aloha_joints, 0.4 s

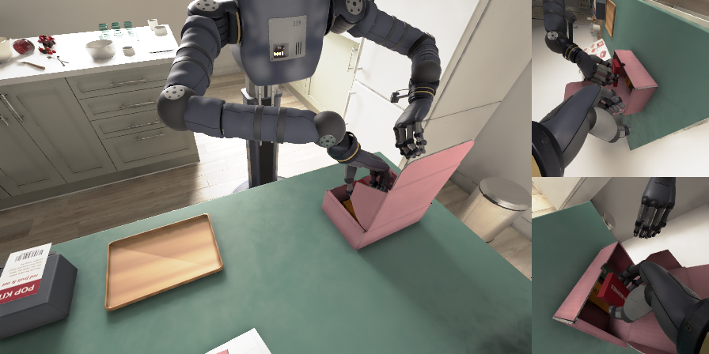R joints 73 28 -84 90 83 -45 -41, 569 15 950, 34 5 -94, -5 100 4, 49, tips 14 15 124, 21 79 125, 4 79 125, -12 75 122, -27 77 109. L joints 33 66 -44 123 61 -39 -50, 522 212 986, 70 6 -71, -9 100 0, 33, tips 15 -23 125, 21 -71 125, 4 -71 125, -12 -72 121, -28 -73 109. Torso joints 734. Base. Camera 877 -373 1419, -67 26 -70, 37 93 0
[0.578, 1.151, -0.764, 2.149, 1.069, -0.678, -0.867, 0.34, 0.015, -0.023, 0.125, 0.021, -0.071, 0.125, 0.004, -0.071, 0.125, -0.012, -0.072, 0.121, -0.028, -0.073, 0.109, 1.281, 0.491, -1.469, 1.577, 1.445, -0.788, -0.714, 0.51, 0.014, 0.015, 0.124, 0.021, 0.079, 0.125, 0.004, 0.079, 0.125, -0.012, 0.075, 0.122, -0.027, 0.077, 0.109, 0.734, 0.000, 0.000, 0.000]

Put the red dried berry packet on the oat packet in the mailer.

[0.580, 1.150, -0.765, 2.146, 1.071, -0.679, -0.869, 0.35, 0.015, -0.022, 0.125, 0.021, -0.071, 0.125, 0.004, -0.071, 0.125, -0.013, -0.072, 0.122, -0.028, -0.073, 0.109, 1.246, 0.478, -1.475, 1.539, 1.439, -0.762, -0.750, 0.36, 0.014, 0.027, 0.123, 0.021, 0.074, 0.125, 0.004, 0.074, 0.124, -0.012, 0.074, 0.122, -0.027, 0.076, 0.109, 0.734, 0.000, 0.000, 0.000]
